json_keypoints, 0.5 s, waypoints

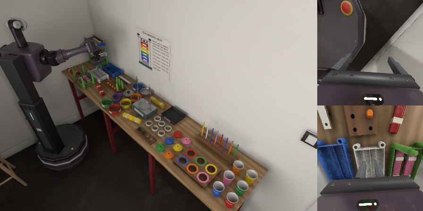R 505 -349 902, 0 -1 -100, -84 54 -1, 24. L 75 295 392, 0 0 -100, 0 100 0, 110. Base. Camera -1231 -1402 2101, 73 18 -66, 24 -97 0
{"right": {"points": [504.4, -348.1, 1021.7, 523.1, -361.0, 901.9, 486.4, -337.3, 901.6]}, "left": {"points": [75.4, 295.0, 512.1, 75.0, 359.7, 391.9, 75.0, 229.7, 392.3]}, "base": [0.0, 0.0, 0.000]}

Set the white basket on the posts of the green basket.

{"right": {"points": [501.1, -353.3, 1021.5, 520.1, -365.7, 901.7, 483.4, -342.0, 901.4]}, "left": {"points": [73.4, 292.4, 513.9, 73.4, 357.5, 393.9, 73.4, 227.5, 393.8]}, "base": [7.0, 10.7, -0.003]}
